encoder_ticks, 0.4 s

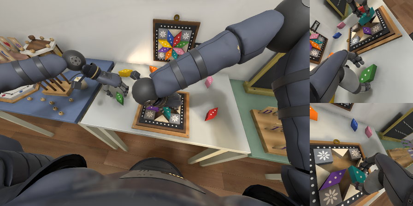R joints 113 0 -111 117 89 -96 159, 385 -5 78, 0 0 -100, 69 -73 0, 30, tips 14 24 124, 23 68 126, 6 69 125, -10 42 56, -22 41 51. L joints 94 74 -103 114 113 -53 -46, 442 249 54, 1 0 -100, -25 97 0, 53, tips 15 -12 125, 24 -81 125, 6 -80 125, -10 -40 66, -21 -39 59. Torso joints 592. Base. Camera 121 10 492, 56 8 -83, 14 -99 0
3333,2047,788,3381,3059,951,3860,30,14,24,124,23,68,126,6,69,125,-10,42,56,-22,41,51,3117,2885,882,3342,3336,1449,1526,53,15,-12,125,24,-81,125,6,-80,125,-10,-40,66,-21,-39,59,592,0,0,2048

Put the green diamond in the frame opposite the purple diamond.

3316,2034,767,3380,3039,958,3892,15,15,37,121,23,61,123,6,63,123,-11,42,57,-21,41,51,3119,2877,838,3335,3333,1486,1507,40,15,-20,124,24,-74,125,6,-72,125,-10,-40,65,-21,-39,59,591,0,0,2048
